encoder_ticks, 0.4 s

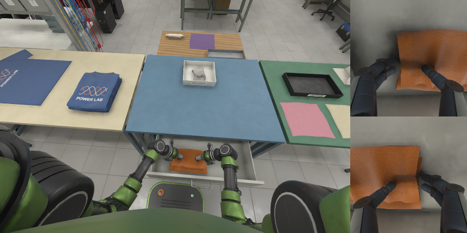R joints 7 -16 96 46 -87 77, 349 -159 664, 0 10 -99, 1 -99 -10, 53, tips 0 -36 145, 12 34 146, -12 34 146. L joints -19 -14 94 46 -68 96, 348 37 663, 0 -10 -100, 0 -100 10, 54, tips 0 36 145, 12 -35 147, -12 -35 147. Torso joints 610. Base. Camera 116 6 1601, 51 5 -86, 9 -100 0
2126,1863,3136,2566,1056,2922,53,0,-36,145,12,34,146,-12,34,146,1826,1886,3116,2573,1269,3140,54,0,36,145,12,-35,147,-12,-35,147,610,0,0,2048

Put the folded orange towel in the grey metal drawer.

2154,1867,3134,2561,1035,2905,54,0,-36,146,12,35,146,-12,34,146,1858,1879,3124,2582,1247,3116,57,0,38,145,12,-34,147,-12,-35,146,610,0,0,2048
